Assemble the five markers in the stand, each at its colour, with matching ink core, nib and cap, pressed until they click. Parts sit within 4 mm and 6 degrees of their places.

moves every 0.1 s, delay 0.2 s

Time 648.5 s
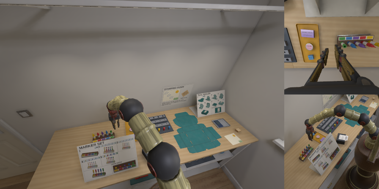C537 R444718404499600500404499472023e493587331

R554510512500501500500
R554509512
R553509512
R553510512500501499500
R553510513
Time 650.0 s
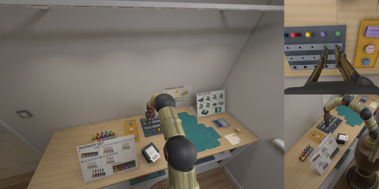C537 R524736425499600500403499475023e533593348

R506499500
R501498499
Re499503508
hold
hold
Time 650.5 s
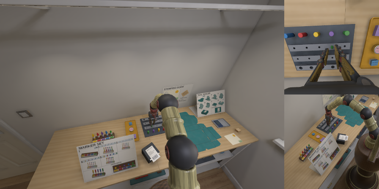C537 R529737426500600501403500476023e535594349

R499506498
R499514498
R499520498
R500518500500500500477
R500512499
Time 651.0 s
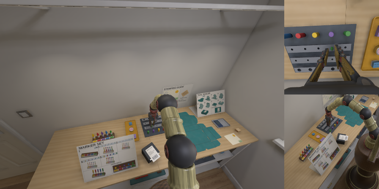C537 R528743426500600501403500476023e535598351

R500504499
hold
R500499498
hold
hold
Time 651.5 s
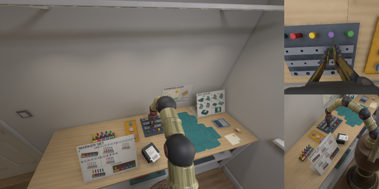C537 R529747426500600501403500476010e535600352

hold
hold
R500492499
R499484498
R498471498
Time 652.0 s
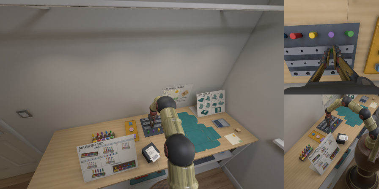C537 R529745426500600501403500476010e535600352

R494463496
R481463494
R467470491
R457480488
R451486487
